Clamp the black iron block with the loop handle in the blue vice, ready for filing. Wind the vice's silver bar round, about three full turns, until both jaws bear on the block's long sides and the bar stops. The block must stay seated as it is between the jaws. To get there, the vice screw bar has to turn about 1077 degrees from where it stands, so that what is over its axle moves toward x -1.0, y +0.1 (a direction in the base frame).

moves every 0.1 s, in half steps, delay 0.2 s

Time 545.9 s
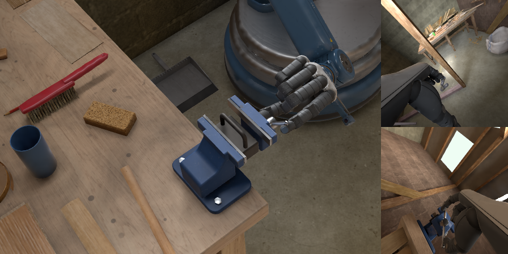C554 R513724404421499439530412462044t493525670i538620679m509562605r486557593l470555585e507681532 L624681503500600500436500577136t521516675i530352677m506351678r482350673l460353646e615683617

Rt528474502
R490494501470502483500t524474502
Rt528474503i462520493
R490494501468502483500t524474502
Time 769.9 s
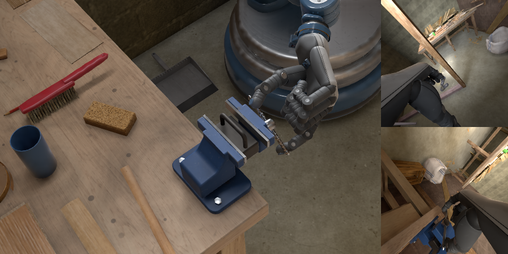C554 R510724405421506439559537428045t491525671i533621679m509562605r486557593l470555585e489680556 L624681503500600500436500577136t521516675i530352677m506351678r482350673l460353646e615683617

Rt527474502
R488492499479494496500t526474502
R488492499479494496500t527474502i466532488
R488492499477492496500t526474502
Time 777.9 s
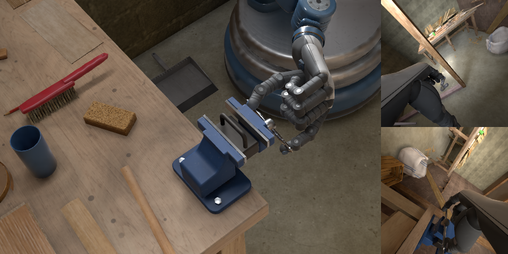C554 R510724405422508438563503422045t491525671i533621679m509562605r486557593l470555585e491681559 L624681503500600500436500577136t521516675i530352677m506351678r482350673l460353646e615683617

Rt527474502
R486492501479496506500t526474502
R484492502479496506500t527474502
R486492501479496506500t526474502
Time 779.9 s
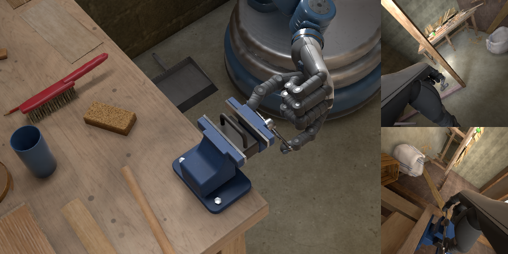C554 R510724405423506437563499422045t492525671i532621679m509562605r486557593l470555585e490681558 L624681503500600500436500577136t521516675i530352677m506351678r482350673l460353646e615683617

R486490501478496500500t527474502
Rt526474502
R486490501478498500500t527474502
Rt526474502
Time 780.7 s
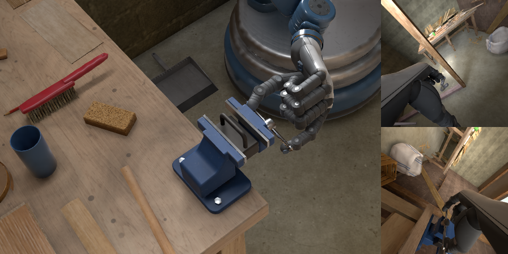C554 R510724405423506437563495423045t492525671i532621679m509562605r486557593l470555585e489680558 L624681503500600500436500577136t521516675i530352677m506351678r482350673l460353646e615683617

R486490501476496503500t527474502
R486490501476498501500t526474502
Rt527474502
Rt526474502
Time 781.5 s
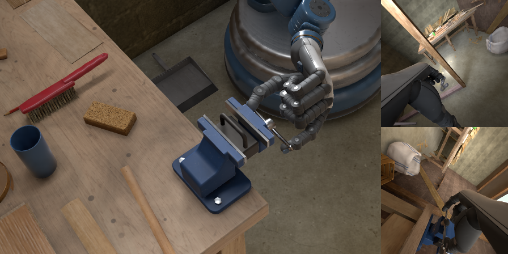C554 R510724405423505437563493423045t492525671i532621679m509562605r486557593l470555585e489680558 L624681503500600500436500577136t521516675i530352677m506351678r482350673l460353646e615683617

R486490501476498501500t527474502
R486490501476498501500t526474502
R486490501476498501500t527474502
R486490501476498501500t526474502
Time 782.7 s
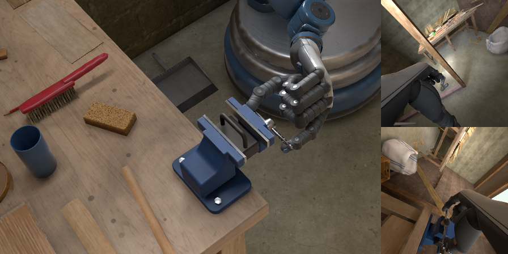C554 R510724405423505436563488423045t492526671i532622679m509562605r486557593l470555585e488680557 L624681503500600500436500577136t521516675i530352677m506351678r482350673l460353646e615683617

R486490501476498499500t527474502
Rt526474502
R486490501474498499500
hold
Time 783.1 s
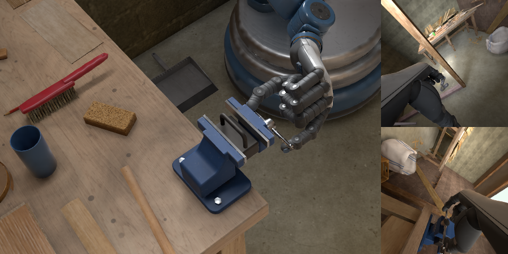C554 R510724405423505436563487423045t492526671i532622679m509562605r486557593l470555585e488680556 L624681503500600500436500577136t521516675i530352677m506351678r482350673l460353646e615683617

hold
R488490501476498499500
Ri467528490
R486490501476498499500
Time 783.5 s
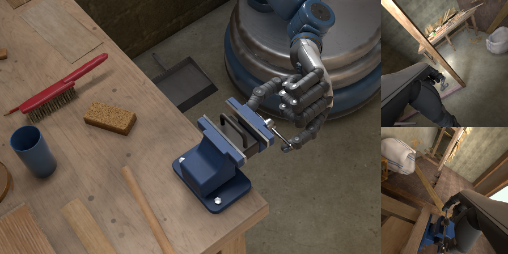C554 R510724405423504436563486423045t492526671i532622679m509562605r486557593l470555585e488680556 L624681503500600501436500577136t521516675i530352677m506351678r482350673l460353646e615683617

R486490501474498497500t526474502
hold
hold
R488490501475500497500t525474502
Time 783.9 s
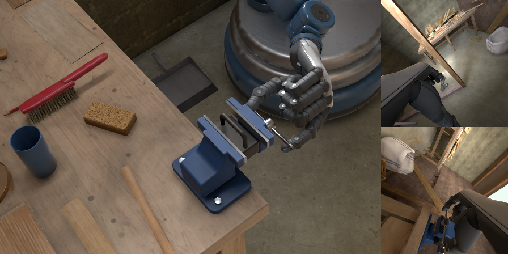C554 R510724405423504436563484424045t493526671i533622679m509562605r486557593l470555585e488680556 L624681503500600500436500577136t521516675i530352677m506351678r482350673l460353646e615683617

Rt526473502i467527489
R488490501474498497500t525474501
hold
R486490501475500495500t531473502
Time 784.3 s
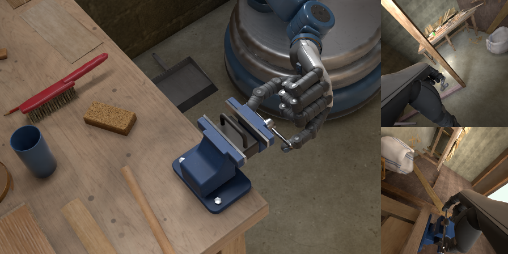C554 R510724405423503436563484424045t493525671i533622679m509562605r486557593l470555585e488680555 L624681503500600501436500577136t521516675i530352677m506351678r482350673l460353646e615683617

R486490501475500495500t526474502
Rt524475502
R488490501473500495500t531473502i467527490
Rt526474502
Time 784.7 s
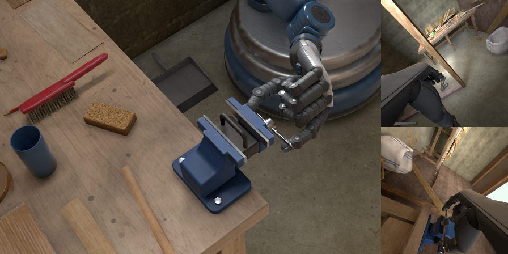C554 R510724405423503436562482424045t493526671i533622679m509562605r486557593l470555585e487680555 L624681503500600500436500577136t521516675i530352677m506351678r482350673l460353646e615683617

Rt531473502
R488490501475500493500t526474502
R488490501473500493500t528473502i467526490
Rt524474502
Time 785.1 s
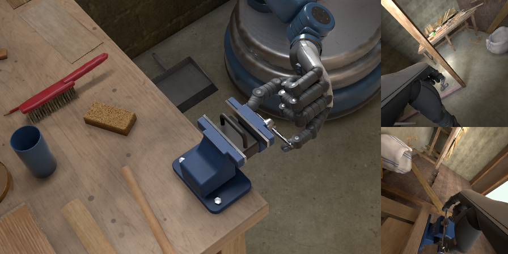C554 R510724405423503436562481424045t493525671i533622679m509562605r486557593l470555585e487680555 L624681503500600501436500577136t521516675i530352677m506351678r482350673l460353646e615683617

Rt531474502
R486492501473500493500t531473502
Rt527474502
Rt530473502
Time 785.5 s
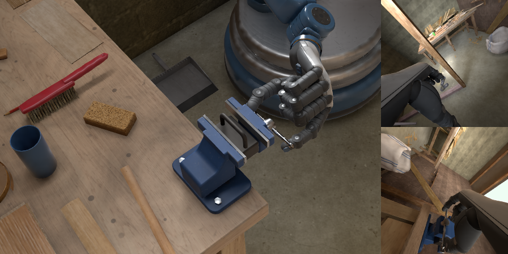C554 R510724405423502436562480424045t494525671i533622679m509562605r486557593l470555585e487680554 L624681503500600500436500577136t521516675i530352677m506351678r482350673l460353646e615683617

R488492501475500493500t526474502
R488492501473500493500t529474502
Rt526474502
R488492501473500493500t529474502
Rt526474502
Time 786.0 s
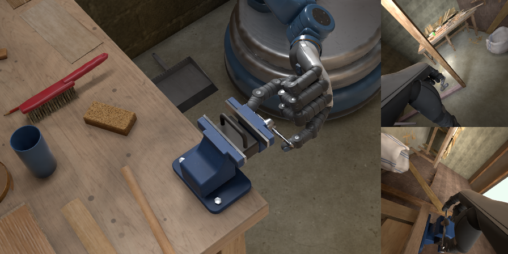C554 R510724405423503436562478425045t493526671i533621679m509562605r486557593l470555585e487680554 L624681503500600500436500577136t521516675i530352677m506351678r482350673l460353646e615683617

Rt529474502
R486492501473500493500t526474502i467525491
Rt530473502
R486492501473500493500t526474502
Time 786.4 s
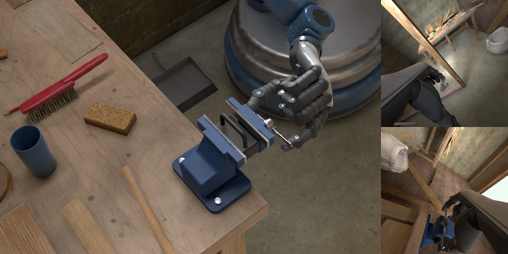C554 R510724405423502436562477425045t493526671i533622679m509562605r486557593l470555585e487680554 L624681503500600500436500577136t521516675i530352677m506351678r482350673l460353646e615683617

Rt530473502
R488492501473500491500t525474502
Rt530473502
Rt526474502
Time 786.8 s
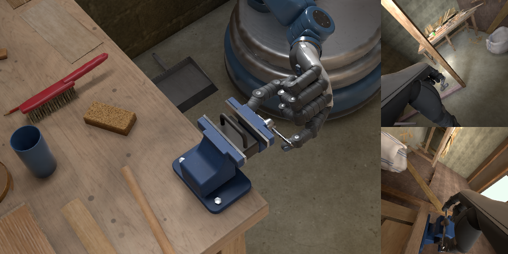C554 R510724404423502436562475425045t493525671i533622679m509562605r486557593l470555585e487680553 L624681503500600500436500577136t521516675i530352677m506351678r482350673l460353646e615683617

R486492501473500493500t531473502
Rt525474502
Rt530473502i467524491
Rt526474502
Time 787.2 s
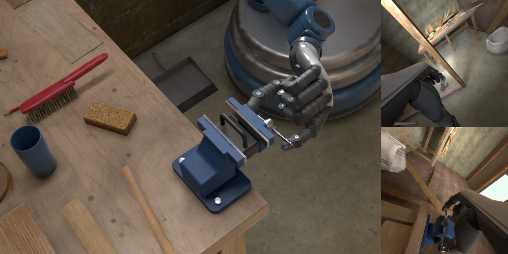C554 R510724404423502436561474426045t493525671i533622679m509562605r486557593l470555585e487680553 L624681503500600500436500577136t521516675i530352677m506351678r482350673l460353646e615683617

Rt529474502
Rt526474502
R488492501475500491500
hold
R488492501475500489500
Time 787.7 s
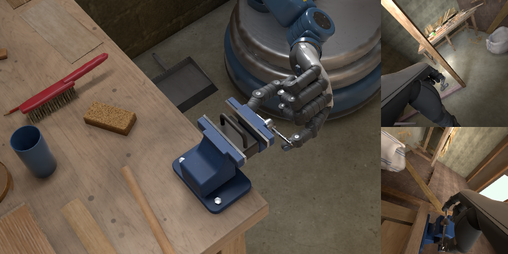C554 R510724404423501436561474426045t494525671i533622679m509562605r486557593l470555585e487680552 L624681503500600500436500577136t521516675i530352677m506351678r482350673l460353646e615683617

R488492501473500489500
Ri467523491
R488492501473500489500
hold
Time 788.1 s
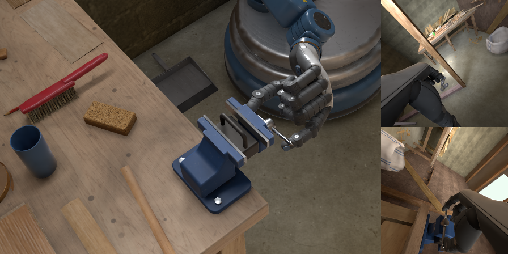C554 R510724404423500436561472426045t494525671i533622679m509562605r486557593l470555585e487680552 L624681503500600501436500577136t521516675i530352677m506351678r482350673l460353646e615683617

R488492501473500489500
R488492501473500489500t529473502
R488492501473500489500t530473502
R488494501473500489500t524474502
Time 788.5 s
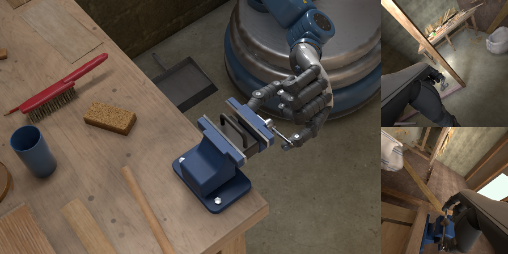C554 R511724404423501436561471426045t494525671i533621679m509562605r486557593l470555585e487680552 L624681503500600501436500577136t521516675i530352677m506351678r482350673l460353646e615683617

Rt529473502
R488494501473500491500
R488494501473500489500t525474502
R488494501473500489500t527474502i467523491
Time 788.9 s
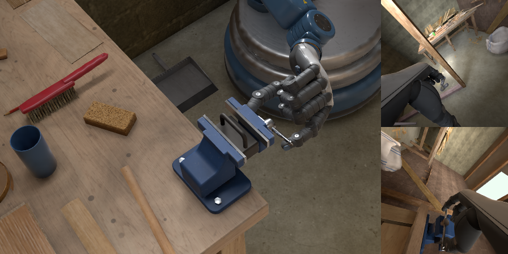C554 R511724404423501436561469427045t494525671i534621679m509562605r486557593l470555585e488680551 L624681503500600500436500577136t521516675i530352677m506351678r482350673l460353646e615683617

Rt529474502
R488494499471500491500t526474502
R488494501471500489500t530474502
Rt525474502
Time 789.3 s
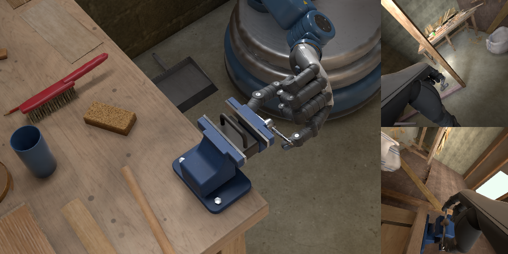C554 R511724404423501436560468427045t494525671i534621679m509562605r486557593l470555585e488680551 L624681503500600500436500577136t521516675i530352677m506351678r482350673l460353646e615683617

R488494501473500489500t530474502
Rt525474501
Rt529474502
R488494501471500489500t526474502
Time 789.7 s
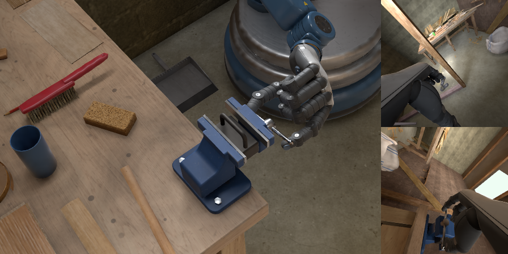C554 R511724404423501436560466428045t493525671i534621679m509562605r486557593l470555585e488680551 L624681503500600500436500577136t521516675i530352677m506351678r482350673l460353646e615683617

Rt528474502
Rt530474502
R488494501t526474502
R488494501473500489500t530474502
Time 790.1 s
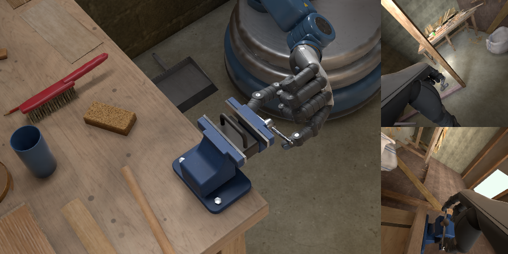C554 R511724404423501436560464428045t493525671i534620679m509562605r486557593l470555585e488680550 L624681503500600501436500577136t521516675i530352677m506351678r482350673l460353646e615683617

R488494501471500489500t525475501
Rt530474502i466524491
Rt524475501
R488494501473500489500t525474502
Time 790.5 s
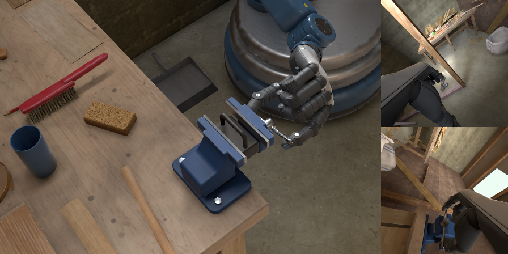C554 R511724404423500436559463429045t494525671i534620679m509562605r486557593l470555585e488680550 L624681503500600500436500577136t521516675i530352677m506351678r482350673l460353646e615683617

Rt529475502
R488494501470500487500t524475502
Rt526475502
Rt530474502
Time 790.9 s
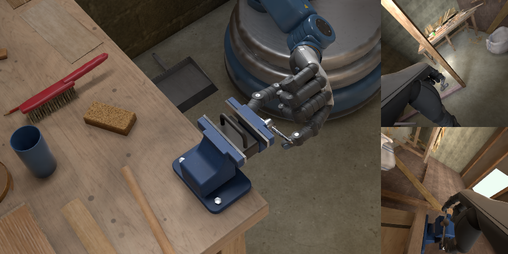C554 R511724404423500436559462429045t494525671i534621679m509562605r486557593l470555585e488680549 L624681503500600500436500577136t521516675i530352677m506351678r482350673l460353646e615683617

R488494501473500489500t525475502
Rt530474502i466525491
R488494501470500487500t524475501
Rt525475502
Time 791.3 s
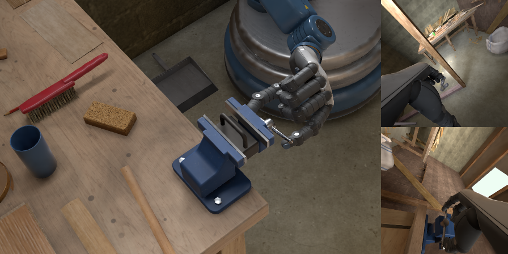C554 R511724404423500436559461429045t494525671i534621679m509562605r486557593l470555585e488680549 L624681503500600500436500577136t521516675i530352677m506351678r482350673l460353646e615683617

Rt529474502
Rt524475502
R488494501470500487500t528474502
Rt530474502
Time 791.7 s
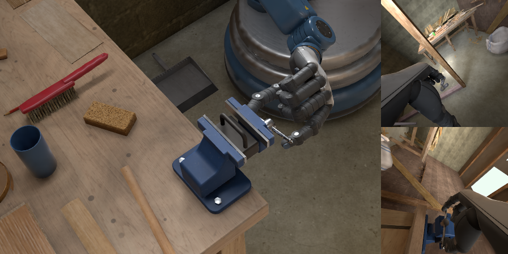C554 R511724404423500436559459430045t494525671i534621679m509562605r486557593l470555585e488680549 L624681503500600501436500577136t521516675i530352677m506351678r482350673l460353646e615683617

Rt529474502
Rt530474502
R488494501470500487500t525475502
Rt528474502
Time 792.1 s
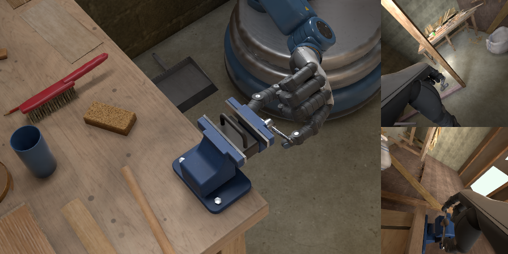C554 R511724404423500436558458430045t494525671i534621679m509562605r486557593l470555585e488680548 L624681503500600500436500577136t521516675i530352677m506351678r482350673l460353646e615683617

Rt529474502
Rt526474502
R488494501470500487500t528474502
Rt530474502
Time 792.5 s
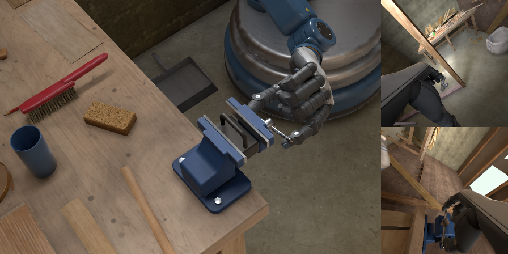C554 R511724404423500436558457431045t494525671i534621679m509562605r486557593l470555585e489680548 L624681503500600500436500577136t521516675i530352677m506351678r482350673l460353646e615683617

Rt525474502
R488494501472500487500t530474502
R488494501470500487500t524475501
Rt525474502
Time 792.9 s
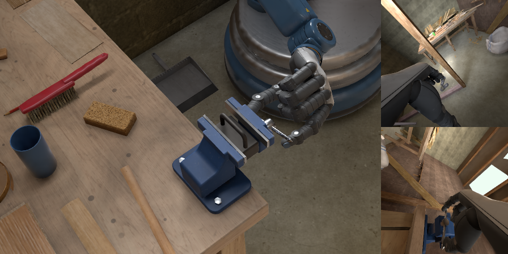C554 R511724404423499436557456431045t494525671i534621679m509562605r486557593l470555585e489680548 L624681503500600500436500577136t521516675i530352677m506351678r482350673l460353646e615683617

R488494501470500487500t529474502
Rt524474502
Rt526474502
R488494501472500485500t530474502
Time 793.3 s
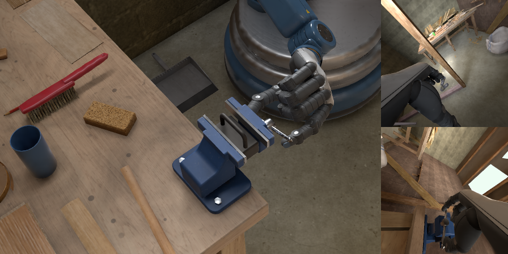C554 R511724404423499436557454432045t494526671i535621679m509562605r486557593l470555585e489680547 L624681503500600501436500577136t521516675i530352677m506351678r482350673l460353646e615683617

R488494501470500485500
Rt529473502
Rt530473502
R488494501470500487500t525474502
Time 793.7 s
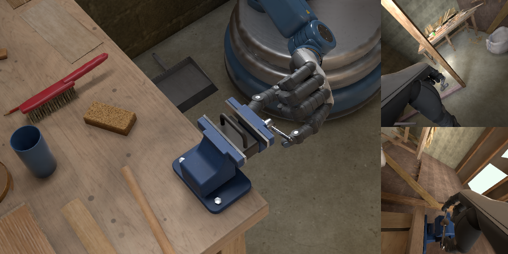C554 R511724404423499436557453432045t494526671i535621679m509562605r486557593l470555585e489680547 L624681503500600500436500577136t521516675i530352677m506351678r482350673l460353646e615683617

Rt527474502
R488494501470500485500t529474502
Rt526474502
Rt528474502
